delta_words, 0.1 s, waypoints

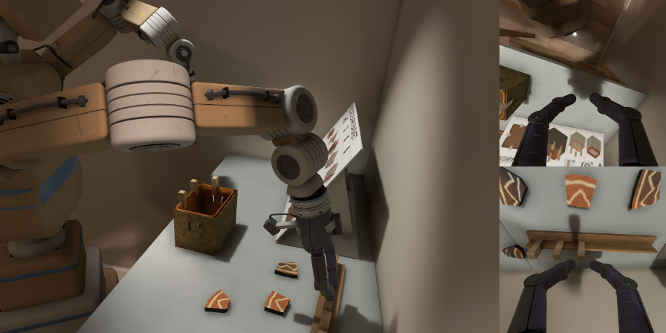R 163 417 441, 32 94 -12, 34 0 94, 21, tips 0 -19 146, 0 18 147. L -139 332 914, 14 99 5, -14 -3 99, 20, tips 0 19 146, 0 -18 146. Base. Camera 495, 2 41 91, 100 -6 0

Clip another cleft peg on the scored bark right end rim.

R left 1 down 10 away 1 tipaway 0i500499500 L right 0 open 1t500500499i500500500 B500500500
